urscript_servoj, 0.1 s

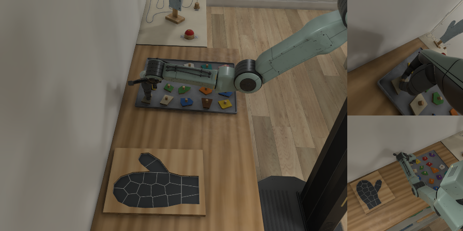R joints 7 38 55 -36 -79 71, 752 -194 31, 1 -3 -100, 26 -97 3, 0, tips 19 42 148, 22 70 150, 8 53 86, -13 49 77. Torso joints 706. Base. Camera 586 976 1046, 3 -72 -70, -100 -5 1
servoj([0.1192, 0.6672, 0.9620, -0.6288, -1.3817, 1.2312])
rq_move(254)
set_thumb([0.019, 0.042, 0.148])
set_index([0.022, 0.070, 0.150])
set_middle([0.008, 0.053, 0.086])
set_ring([-0.013, 0.049, 0.077])
set_torso([0.706])
set_base([0.000, 0.000, 0.0000])

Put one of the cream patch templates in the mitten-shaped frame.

servoj([0.1188, 0.6663, 0.9729, -0.6288, -1.3905, 1.2249])
rq_move(255)
set_thumb([0.020, 0.044, 0.148])
set_index([0.022, 0.067, 0.149])
set_middle([0.007, 0.052, 0.086])
set_ring([-0.013, 0.048, 0.077])
set_base([0.000, 0.000, -0.0004])
